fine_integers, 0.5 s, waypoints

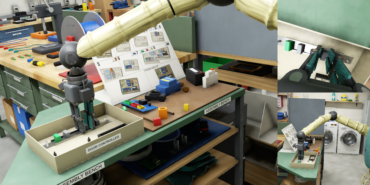R 863 93 32, 0 1 -100, -5 -100 -1, 24. Camera -14 570 487, 72 -59 -35, -66 -75 -10
86346,9285,3184,-31330,723,-30,2377

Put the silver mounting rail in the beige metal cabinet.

86205,8272,7871,-31278,724,-590,2376
